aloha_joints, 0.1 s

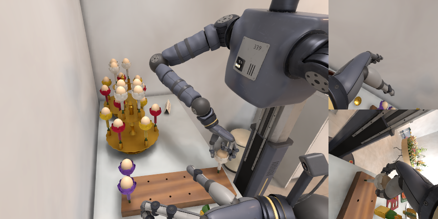R joints 61 21 -116 121 68 -36 -68, 170 54 137, 15 40 -91, -94 35 -1, 51, tips 15 14 124, 23 79 125, 6 80 125, -10 40 62, -21 39 56. L joints -40 62 24 124 51 -1 90, 479 323 407, 54 -83 -16, -84 -53 -10, 96, tips 15 12 123, 21 -106 124, 4 -106 125, -13 -107 122, -28 -104 102. Torso joints 824. Base. Camera 554 507 691, -24 -81 -53, -96 26 3
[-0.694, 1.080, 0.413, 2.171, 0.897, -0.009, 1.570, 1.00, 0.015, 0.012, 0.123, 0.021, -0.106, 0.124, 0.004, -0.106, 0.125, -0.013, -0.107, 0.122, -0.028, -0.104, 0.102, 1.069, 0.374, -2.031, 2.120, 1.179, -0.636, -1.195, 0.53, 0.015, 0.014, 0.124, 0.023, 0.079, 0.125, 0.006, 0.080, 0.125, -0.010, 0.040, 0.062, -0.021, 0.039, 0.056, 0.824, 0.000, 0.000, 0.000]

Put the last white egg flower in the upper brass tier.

[-0.694, 1.079, 0.413, 2.171, 0.897, -0.009, 1.570, 1.00, 0.015, 0.012, 0.123, 0.021, -0.106, 0.124, 0.004, -0.106, 0.125, -0.013, -0.107, 0.122, -0.028, -0.104, 0.102, 1.071, 0.374, -2.029, 2.125, 1.179, -0.639, -1.190, 0.36, 0.015, 0.018, 0.124, 0.023, 0.079, 0.125, 0.006, 0.074, 0.124, -0.010, 0.041, 0.060, -0.021, 0.040, 0.054, 0.824, 0.000, 0.000, 0.000]
